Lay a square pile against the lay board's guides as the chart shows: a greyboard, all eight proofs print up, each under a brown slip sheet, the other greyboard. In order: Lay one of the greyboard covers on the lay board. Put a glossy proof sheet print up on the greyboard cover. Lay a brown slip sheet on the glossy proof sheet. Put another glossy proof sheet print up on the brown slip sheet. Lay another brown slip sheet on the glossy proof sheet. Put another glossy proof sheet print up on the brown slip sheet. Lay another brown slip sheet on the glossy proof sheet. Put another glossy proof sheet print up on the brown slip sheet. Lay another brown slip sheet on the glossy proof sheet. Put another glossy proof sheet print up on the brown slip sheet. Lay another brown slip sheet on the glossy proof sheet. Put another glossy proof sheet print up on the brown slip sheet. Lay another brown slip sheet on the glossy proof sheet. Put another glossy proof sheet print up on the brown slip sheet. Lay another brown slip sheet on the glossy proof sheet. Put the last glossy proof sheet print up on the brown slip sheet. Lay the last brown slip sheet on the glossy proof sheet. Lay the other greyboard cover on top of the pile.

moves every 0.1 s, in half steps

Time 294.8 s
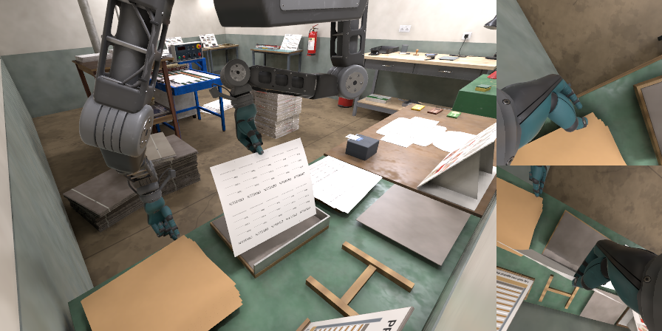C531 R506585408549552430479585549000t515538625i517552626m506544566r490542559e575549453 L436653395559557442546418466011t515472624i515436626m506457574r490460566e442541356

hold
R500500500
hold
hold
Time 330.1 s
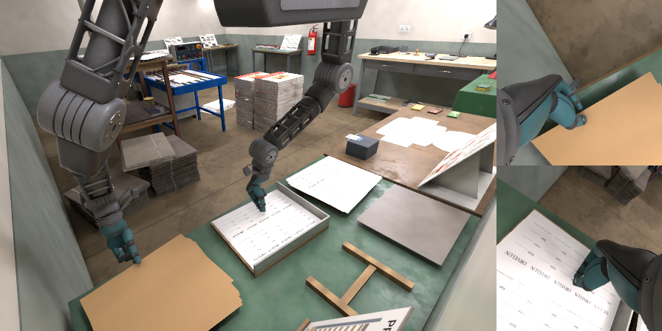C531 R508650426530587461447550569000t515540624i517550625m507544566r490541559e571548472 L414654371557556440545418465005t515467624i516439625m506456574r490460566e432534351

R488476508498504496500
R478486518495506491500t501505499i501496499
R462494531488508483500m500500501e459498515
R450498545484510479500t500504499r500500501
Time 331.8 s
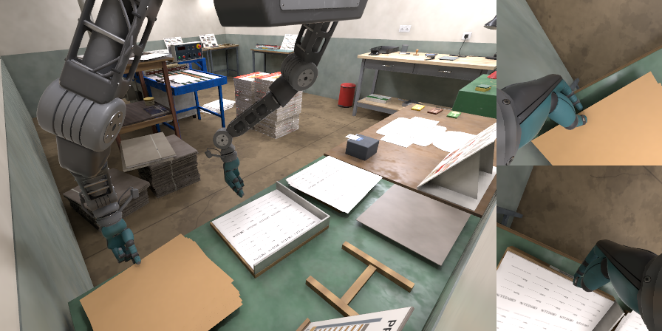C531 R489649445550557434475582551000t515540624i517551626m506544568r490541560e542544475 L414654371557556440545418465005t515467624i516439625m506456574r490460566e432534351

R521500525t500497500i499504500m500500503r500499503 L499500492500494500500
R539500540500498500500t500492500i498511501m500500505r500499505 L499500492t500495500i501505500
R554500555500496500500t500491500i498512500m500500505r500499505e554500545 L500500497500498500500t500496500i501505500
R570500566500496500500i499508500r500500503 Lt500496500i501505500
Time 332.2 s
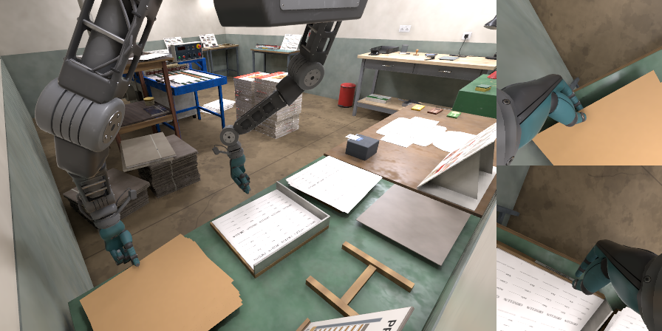C531 R498649455551557436474582551006t514532624i515561626m507544573r490540566e554545484 L414654369559556442546418467000t515462625i516444626m506456574r490460566e433534350

R581502572 Lt499496500i500505500
R589506568500498500500t500500501 Lt500494500i501506499
R592512565500496500500i500501500 L502498501t500492499i501507498
R594514559 L501486498t501494498i501506498
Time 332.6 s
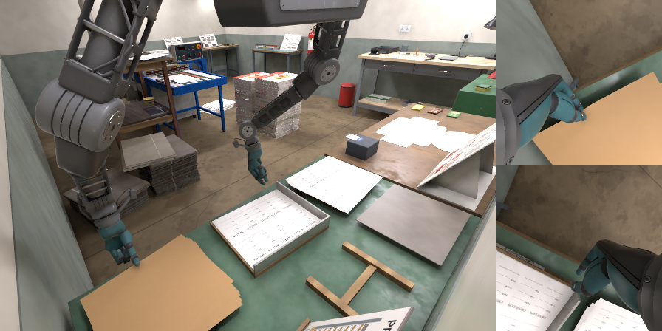C531 R515650469552557437472582551008t514530624i515563626m507544574r490540566e566543490 L414653370559556442546418467000t515461626i517446626m506456574r490460566e432534350

R595514555498498499500 L503470497t500491497i501510497m500500498r500499498
R588512547e556480526 L504450495m500500497r500500497
R575508538e548480524 L504432493m500500497r500500497
R555504525 L509414486m500500497r500500497
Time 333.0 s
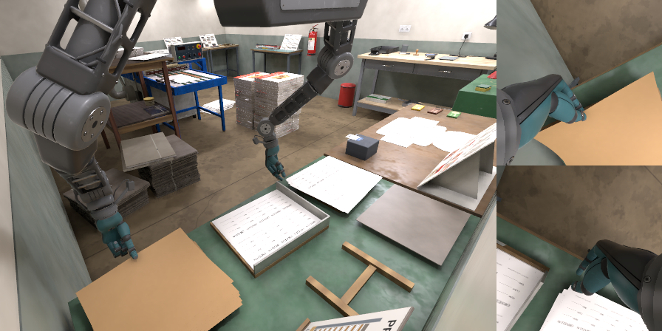C531 R533652479553557437472582550008t514531625i515563626m507544574r490540566e579540496 L415643369559557442546418466000t515461626i516448626m506456572r490460564e430527341

R537504512500500500500 L518400478m500500497r500500497
R518502507 L525396469497500497500m500500497r500500497
L532400464495500493500m500500497r500499498e464404447
R502500501 L543406458494500492500
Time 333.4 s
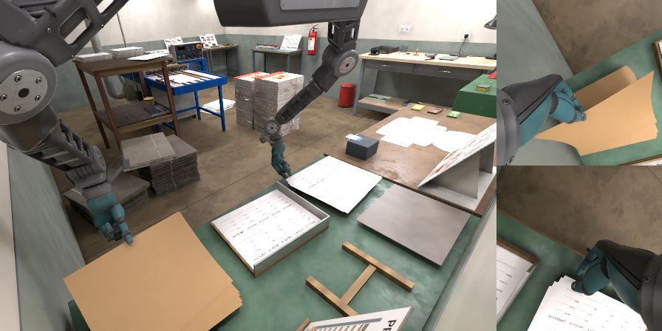C531 R539653481553557437472582550008t514531625i515563626m507544574r490540566e582538497 L420622363559555441545417467000t515461626i516448626m506456568r490459560e424509326

L548412451494498492500r500499499
L559424445494498492500m500500499
L565432447492500494500
L570434465494502495500
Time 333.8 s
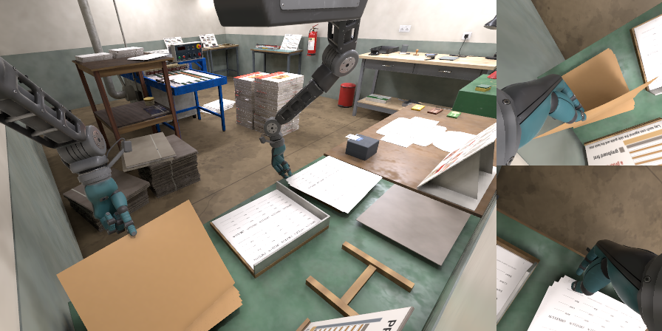C531 R539653481553557437472582550008t514531625i515563626m507544574r490540566e582538497 L432604353562550439541414471000t515461626i516448626m506456566r490458559e413484324

L573436487497504495500e428408565
L578444518500508497500e467458537
L587454543498512499500e511514486
L591470559498512499500e556574442
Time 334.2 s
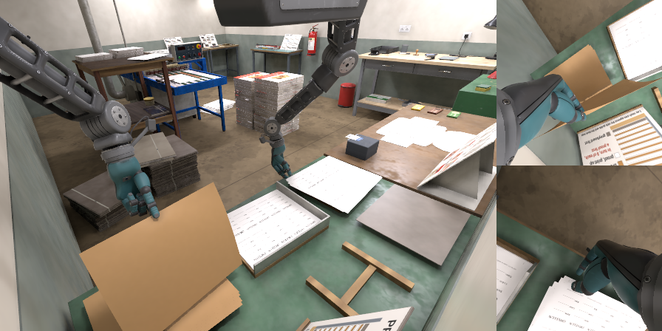C531 R538653481553557437472582550008t514531625i515563626m507544574r490540566e582538497 L449592355559548435538413470000t515461626i516448626m506456566r490458559e406474331

L586486568500510500500
L585494573500508500500
L587498574500506500500
L585502576500506500500
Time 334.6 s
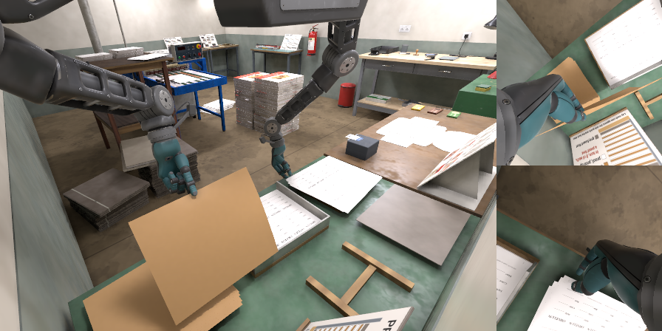C531 R539653481553557437472582550008t514531625i515563626m507544574r490540566e582539497 L468590371555548432536413467000t515461626i516448626m506456566r490458559e425500320

L583502576502506501500
L583504576502506501500t501490497
L583504576502506501500
L583506579503504500500
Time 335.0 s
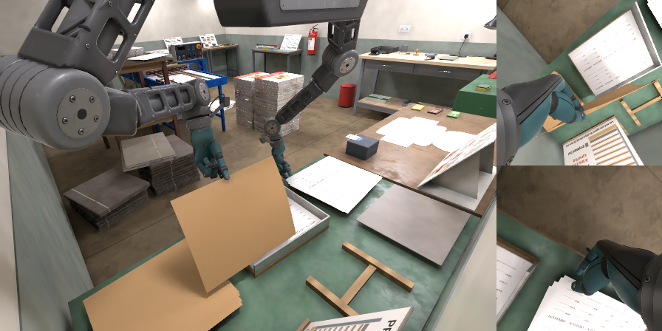C531 R539653481553557437472582550008t514531625i515563626m507544574r490540566e582539497 L486591388551550430536413465000t515461626i516448626m506456566r490458559e442525328

L580508576503502500500
L574510571503502503500
L563510565
L546508548
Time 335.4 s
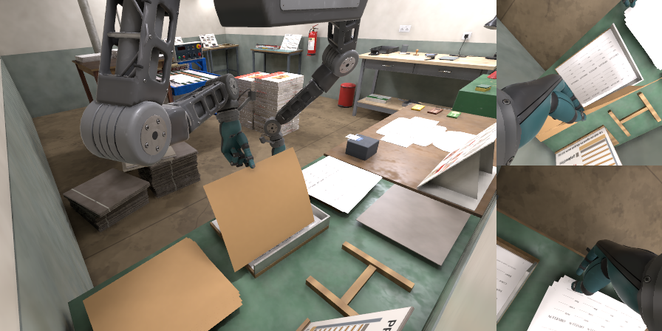C531 R539653481553557437472582550008t514531625i515563626m507544574r490540566e582539497 L501593403549552430536415463000t515461626i516448626m506456566r490458559e455539343

L529506531503500500500
L514502514
hold
L500500500
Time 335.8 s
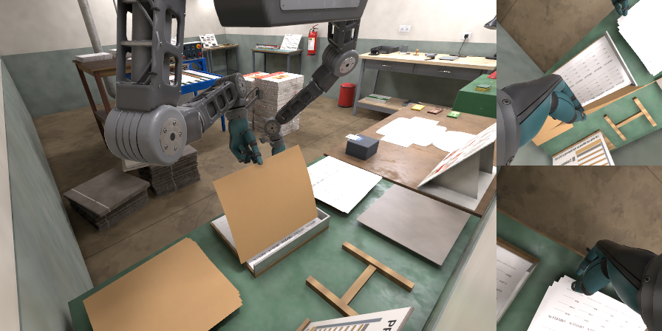C531 R539653481553557437472582550008t514531625i515563626m507544574r490540566e582539497 L506594408549552430536415462000t515461626i516448626m506456566r490458559e458542347

hold
hold
hold
hold
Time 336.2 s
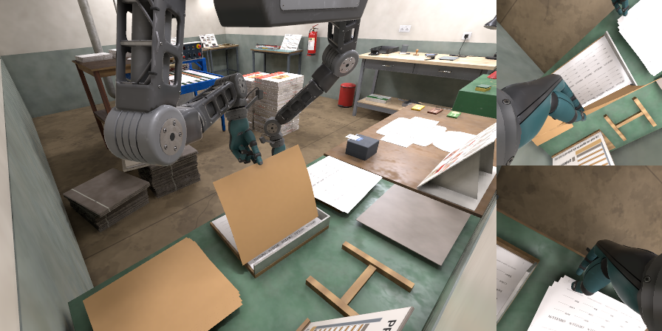C531 R539653481553557437472582550008t514531625i515563626m507544574r490540566e582539497 L506594408549552431536415462000t515461626i516448626m506456566r490458559e458541347

hold
hold
hold
hold
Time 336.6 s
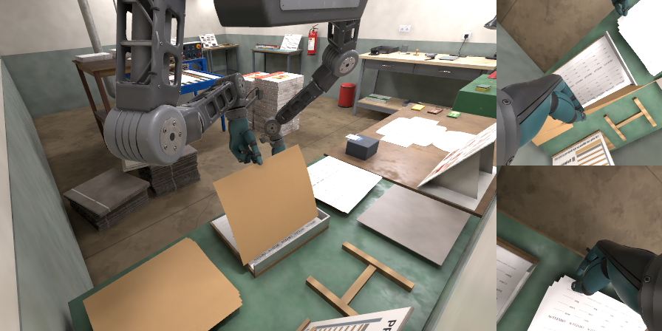C531 R539653481553557437472582550008t514531625i515563626m507544574r490540566e582539497 L506594408549552431536415462000t515461626i516448626m506456566r490458559e458541347

hold
hold
hold
hold
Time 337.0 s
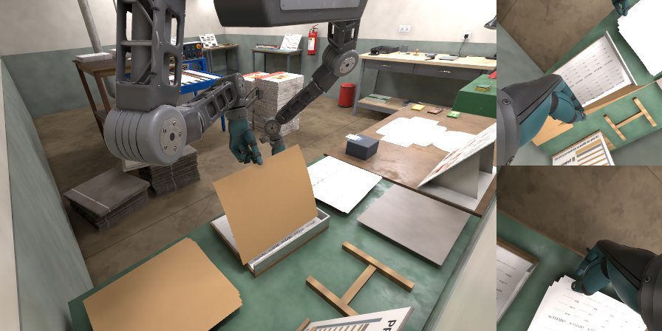C531 R539653481553557437472582550008t514531625i515563626m507544574r490540566e582539497 L505594408549552431536415462000t515461626i516448626m506456566r490458559e458541347

hold
hold
hold
hold
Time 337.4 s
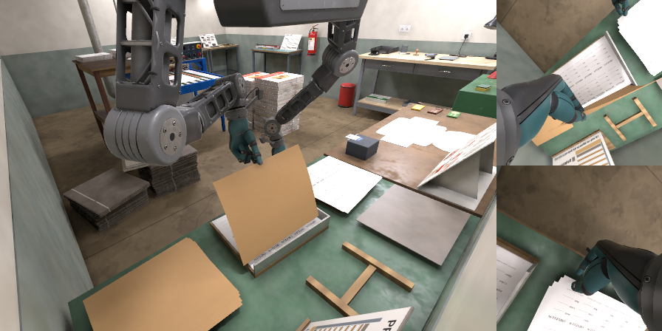C531 R539653481553557437472582550008t514531625i515563626m507544574r490540566e582539497 L505594408549552431536415462000t515461626i516448626m506456566r490458559e458541347

hold
hold
hold
hold
hold
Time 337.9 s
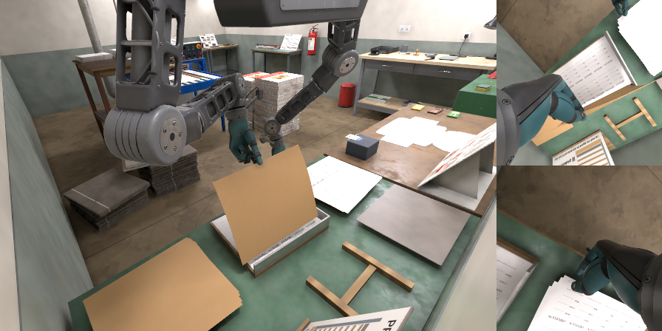C531 R539653481553557437472582550008t514531625i515563626m507544574r490540566e582539497 L505594408549552431536415462000t515461626i516448626m506456566r490458559e458541347

hold
hold
R504500495t500505500i500497500 L509508502503500503500
R508500491t500506500i500496500 L521516507508500506500
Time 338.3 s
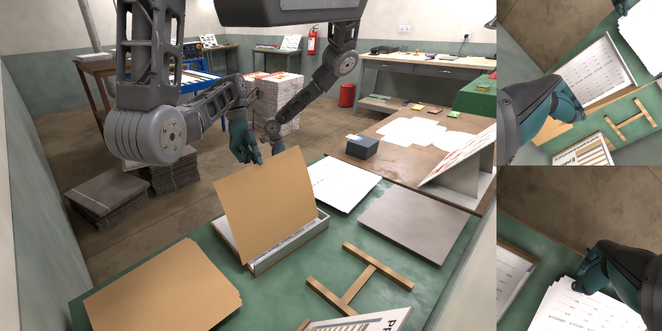C531 R539653481553557437472582550006t514532625i515563626m507544574r490540566e582538497 L506594408549553431537416461000t515461626i516448626m506456566r490458559e459542347

Rt500506500i500496500 L531516513
R503500497t501506500i501495500 L533514517
Rt501505500i501496500 L525514520
Rt500506500i500495500 L513518521
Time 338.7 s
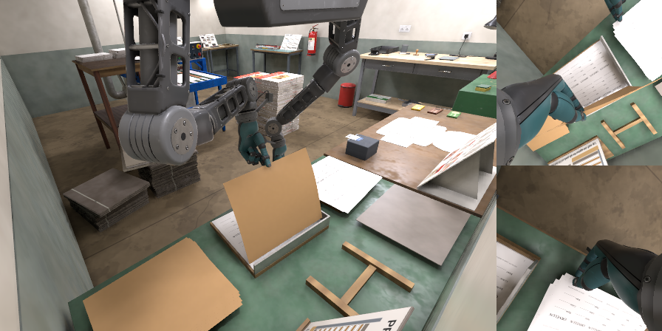C531 R540653480553557437472582550000t515539625i516557626m506544574r490540566e583538496 L512598411548556432539417459000t515461626i516448626m506456566r490458559e463543350

Rt500506500i501495500 L486534535
Rt500506499i501494499 L462550549
R499496502t500506499i501492498 L448558560
R499492502t500505499 L449562562
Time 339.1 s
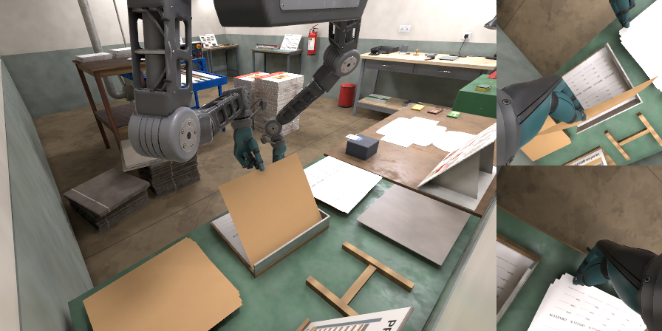C531 R540653480553557437472582550000t515542626i516555626m506544574r490540566e583538497 L506608421548556432539417459000t515461626i516448626m506456566r490458559e462546359

R502484501t500505498i501494498 L454570558
R500474500t501511497i502489497m500500497r500500497 L460578552
R504464498 L469588544
R504458495m500500497r500500497 L474592535
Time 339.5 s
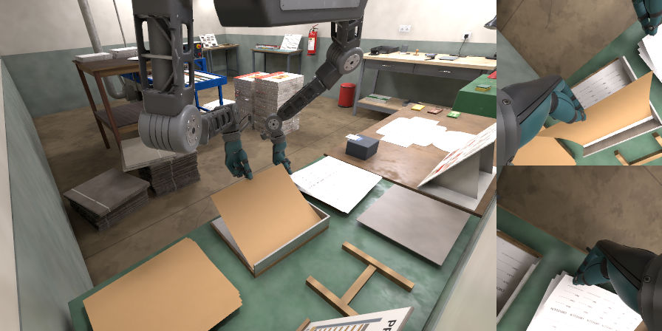C531 R540646480553557437472582550000t515542626i517554626m507544571r490540564e589535499 L496627433547555432538417459000t515461626i516448626m506456566r490458559e462549375

R504458495m500500497r500500497 L481592526
R503462497m500500497 L486588520
R496476505m500500497r500500497 L494574511
R492488509m500500497r500501498 L500558503
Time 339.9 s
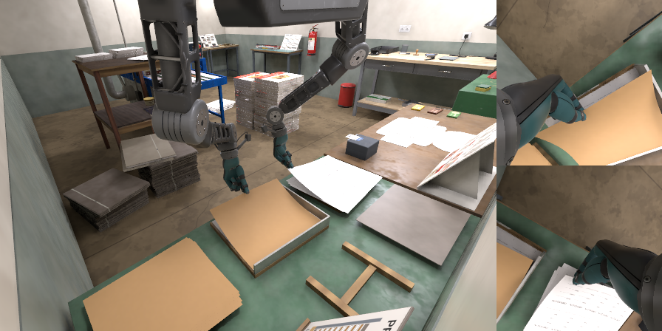C531 R540640480553557437472582551000t515542626i517554626m507544568r490540561e592533501 L494643436547555432538417459000t515461626i516448626m506456566r490458559e464549383

R488496511 L501544498
R491498511r500501499 L503532500
R494500508 L503518500502498501500
hold
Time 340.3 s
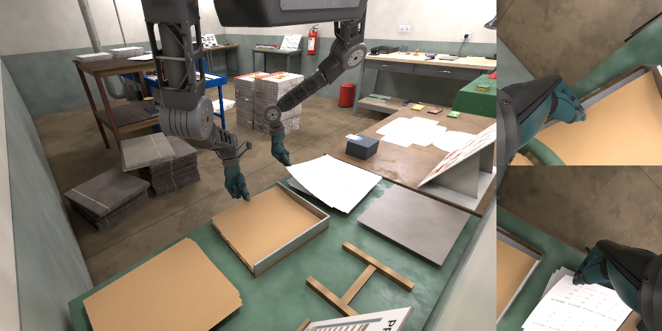C531 R538639482553557437472582550000t515542626i517554626m507544566r490542559e590533501 L494651436547556432539417459000t515461626i516448626m506456566r490458559e465549387

hold
hold
hold
R499512502 L500498500
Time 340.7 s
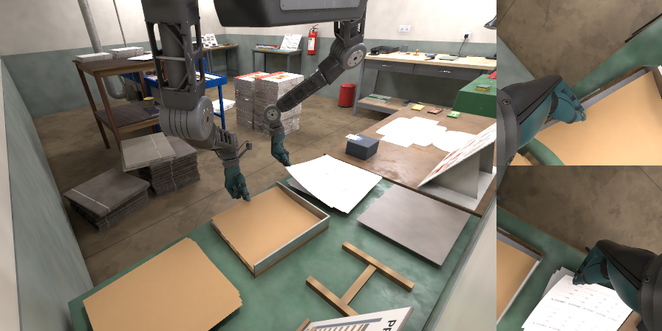C531 R538639482553557437472582550000t515542626i517554626m507544566r490542559e590533501 L494651436548556432539418459000t515461626i516448626m506456566r490458559e465549387

R497528503t500508497i501492497m500500501r500500501 L500496500t501492497i501506498m500500501r500500501
R498550506t500500499i500499499m500500504r500499504 L499496502t500499498i500499499m500500504r500501504
R501564511t500492499i499505499m500499507r500499506 L497496503t500504499i499492501m500500506r500501506
R524552528t500491499i499507499m500500506r500499505 L495498509t500504499i498487501m500500506r500501505
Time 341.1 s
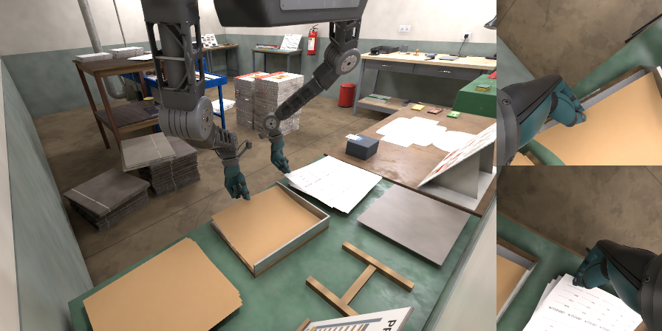C531 R538650484553556437472582550000t515538625i516556625m507543572r490541564e584537498 L494650436548556432539418459000t515464625i516446626m506456571r490459564e465549386

R548530545t500491499m500500504r500500503 L491498514i498486500m500500504
R573512560t500496499e529480519 L489498522i500496499
R577504561t500499500r500500501e536474522 L485500524i500501499r500500501
R574500555500502500500 L482500524
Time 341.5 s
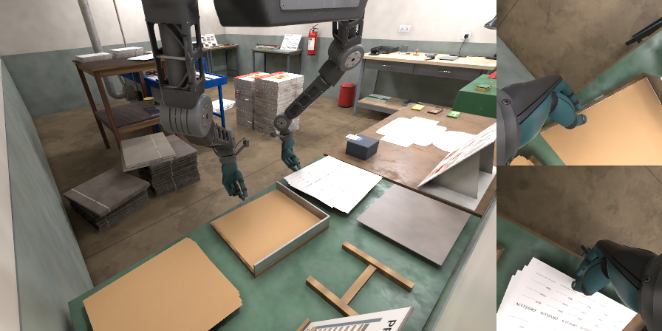C531 R553653496553557437472582550005t515532624i515561625m507544574r490541566e588534501 L491650441548556432539418459004t515467624i515439626m506456574r490460566e465548390

R567500542500504500500 L485500521
R548500529 L490500515
R532500518500502500500 L495500509
R515500507 L496500505
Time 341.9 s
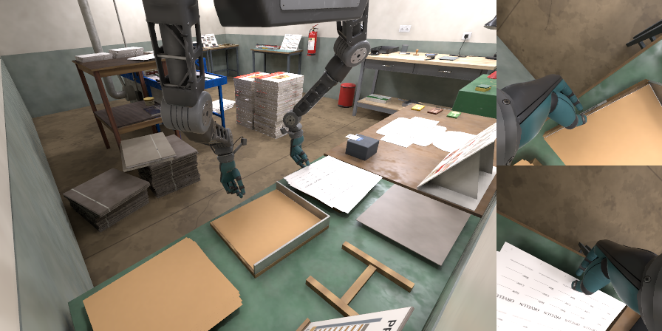C531 R562653502552556436473582551005t515532625i515561625m507544574r490540566e593531502 L489650444548556432539418459004t515467624i515439626m506456574r490460566e464548394

L496500502
R502500501
hold
hold
hold
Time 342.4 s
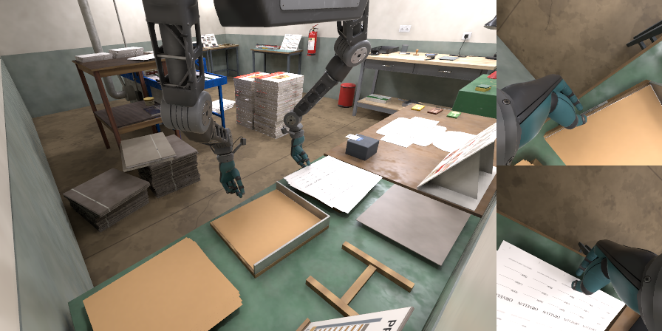C531 R563653502552556436473582551005t515532625i515561625m507544574r490540566e594531502 L489650444548556432539418459004t515467624i515439626m506456574r490460566e464548394

R504500498500502500500t500506500i500496500 L487500497t500502500i500498500
R509500495500504500500 L472500493500498500500
Rt500506500i501496500 L452500489500496500500
Rt500505500i501495500 L439500483501494498500
